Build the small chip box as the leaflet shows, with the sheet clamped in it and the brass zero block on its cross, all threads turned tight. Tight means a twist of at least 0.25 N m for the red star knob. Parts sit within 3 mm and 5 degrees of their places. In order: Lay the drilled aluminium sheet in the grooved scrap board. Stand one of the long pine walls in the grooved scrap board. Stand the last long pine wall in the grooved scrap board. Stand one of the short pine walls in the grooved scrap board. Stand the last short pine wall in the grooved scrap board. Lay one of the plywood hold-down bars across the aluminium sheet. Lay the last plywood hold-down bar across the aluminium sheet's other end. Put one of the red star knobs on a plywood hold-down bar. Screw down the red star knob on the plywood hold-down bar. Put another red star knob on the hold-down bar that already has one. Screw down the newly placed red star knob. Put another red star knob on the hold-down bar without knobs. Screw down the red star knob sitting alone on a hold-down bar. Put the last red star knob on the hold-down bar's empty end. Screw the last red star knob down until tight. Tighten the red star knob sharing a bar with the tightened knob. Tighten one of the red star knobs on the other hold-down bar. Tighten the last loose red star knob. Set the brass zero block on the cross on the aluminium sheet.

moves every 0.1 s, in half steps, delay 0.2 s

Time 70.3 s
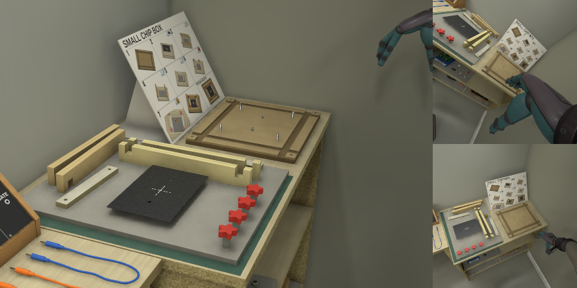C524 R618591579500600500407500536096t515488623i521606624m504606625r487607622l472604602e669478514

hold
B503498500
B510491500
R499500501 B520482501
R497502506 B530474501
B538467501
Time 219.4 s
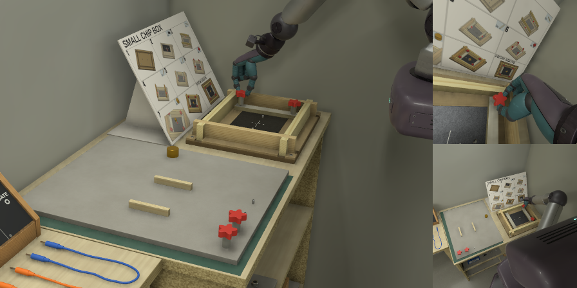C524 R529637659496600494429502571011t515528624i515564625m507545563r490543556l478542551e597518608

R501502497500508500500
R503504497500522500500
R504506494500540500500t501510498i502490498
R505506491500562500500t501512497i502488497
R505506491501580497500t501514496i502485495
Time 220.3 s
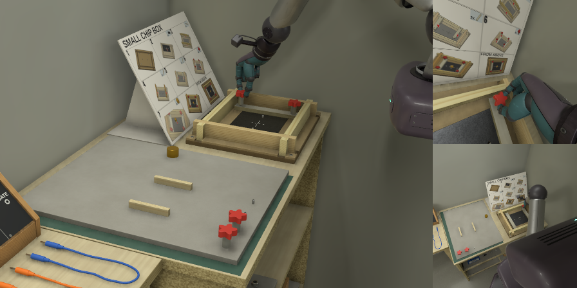C524 R529638658494600495466503594010t515530623i515564625m507545563r490543556l478542551e568516588

R500496489504590499500
R499492492504556499500t501518494
R500490494
R501488497
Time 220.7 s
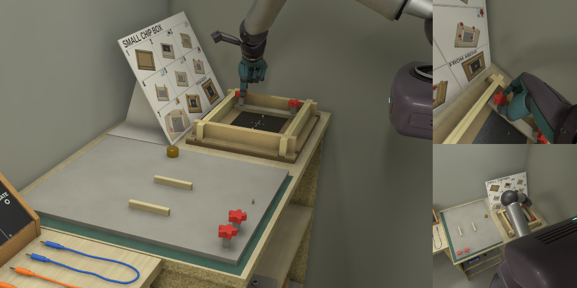C524 R530638657493600499525503597010t516530624i515564626m507545563r490543556l478542551e545529564

hold
hold
R501494497
R501498497t501513496i503484495
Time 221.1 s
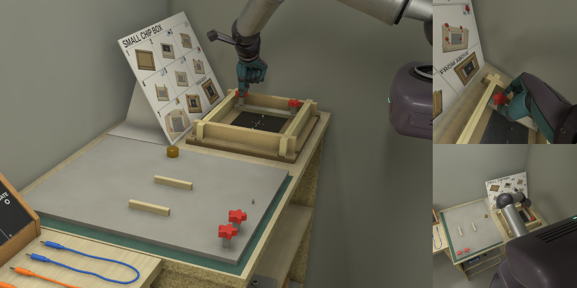C524 R529638657494600501536502593010t516530624i515565626m507545563r490543556l478542551e543533560

Rt500504499i501494499
Rt500499500i500501500
R501498497t500497500i499503500
Rt500495500i500504500
hold
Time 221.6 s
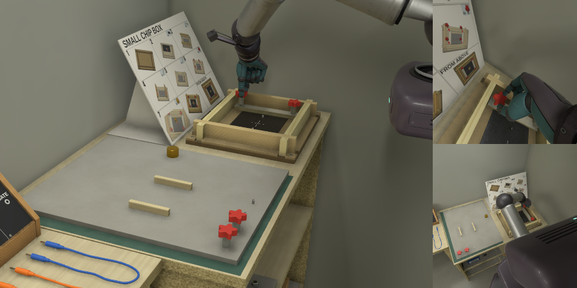C524 R529638656493600501536501593012t516529624i515567626m507545563r490543556l478542551e543533560

Rt500498500i500502500
Rm500499502r500499502l500499501
R502498499t500496500i500505499m500499506r500498504l500499503
R497498493t499492500i500507499m499499508r500497505l501498506
R494496485i500506499m499499507r500498506l501499504
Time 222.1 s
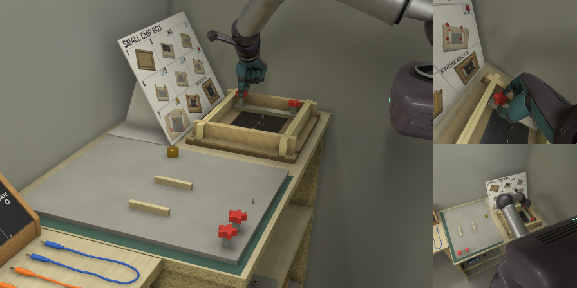C524 R529638656493600501536502593017t516525624i515570626m507545563r490543556l478542551e543533560

R490496480492500497500i500503500m500500506r500500504
R491494478484498492500r500500504l501498503
R500496474485494491500r500500502
R511498468491488495500i500497500m500500501r500500502
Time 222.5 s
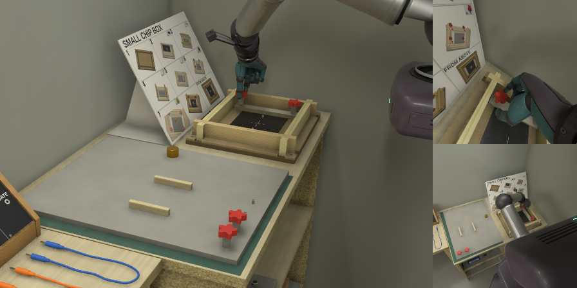C524 R528638654494600500536502593027t515518624i515577625m506543572r490540562l478540556e543533559

R514500460495484498500i501493500r500500502l500500501
R511500457497484499500i501492500
R502500462498482501500i501490499l500501501
R491500471500482500500i501490499
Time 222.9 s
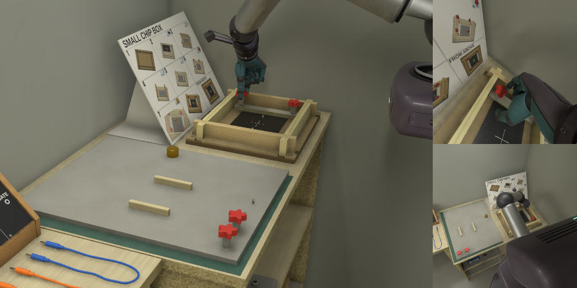C524 R529637650498600494531507595031t515517624i514583626m507543574r490540565l479538559e544529559

R480500482500482500500i501491499
R475500493500482500500
R472500505500482500500
R474500515500480500500i500502500
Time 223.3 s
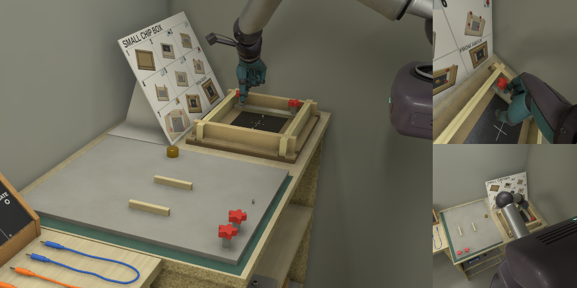C524 R529637645499600493522507597026t515517624i515572625m507543574r490540566l479539559e545526557

R479500522500482500500i500504501
R482498525501482502500i500505501
R490498530501482502500i500506501
R499498530501482502500i499507501
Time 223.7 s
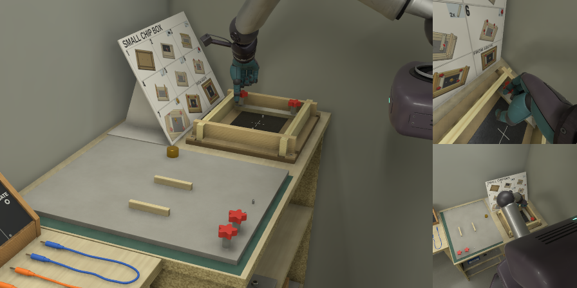C524 R524637646500600493512507599025t515517624i515571625m507543574r490540566l479539559e545525559

R514500529500482500500i499507500
R523500525500482500500i499508500
R535500518500482500500i499507500
R543498511500482500500
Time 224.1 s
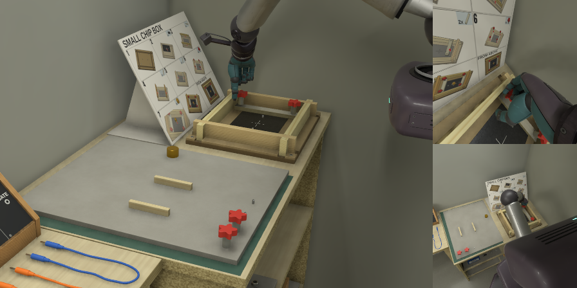C524 R522637651500600493501507600026t515517624i515573625m507543574r490540566l479539559e548524565

R548498500500484500500i499504500
R549500489500484500500
R546500479500484500500i498498500
R540500471497482499500i499494500
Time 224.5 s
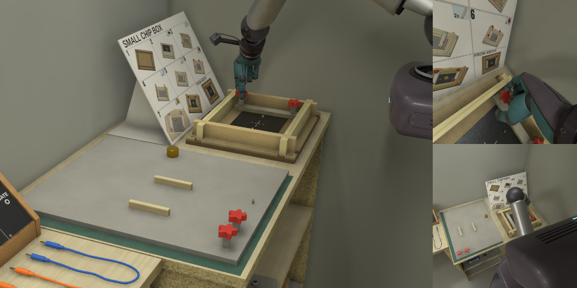C524 R527637653500600493491507599030t515517624i516582626m507543574r490540566l479539559e553520571

R528500467497482499500i499491500
R515502468499482498500i500488500
R499502470500482500500i501488500
R487500477500482500500i502491500
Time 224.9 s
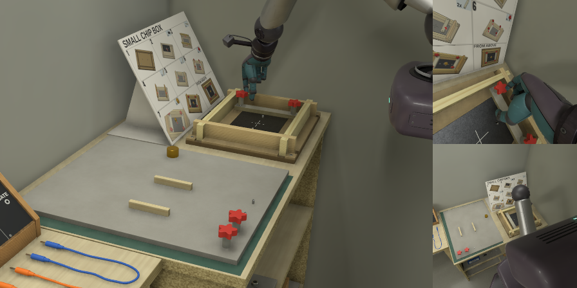C524 R534637650501600493481507598032t515517624i513585625m507543574r490540566l479539559e558515574

R476500484498482501500i502492499
R470498490500482500500
R476498495i502497500
Ri501501500
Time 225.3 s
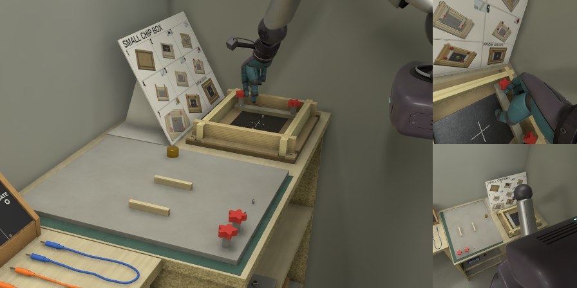C524 R533637646502600493472507596027t515517624i514574625m507543574r490540566l479539559e560513575

R496500500i501504501
Ri500506501
Ri500507501
R503500501i499508501
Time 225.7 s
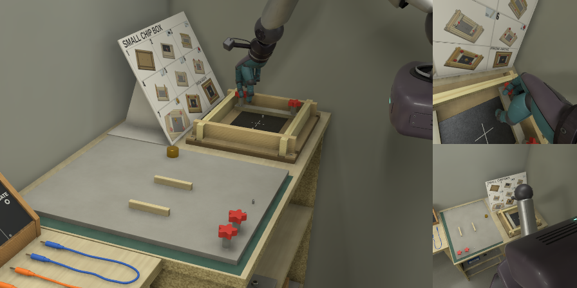C524 R529637646503600494467507594024t515517624i516569624m507543574r490540566l479539559e560513576

R497500503498496501500i499509501
R489502509498492501500i499510501
R483502516498486501500i499511501
R483502522500484500500i499511500
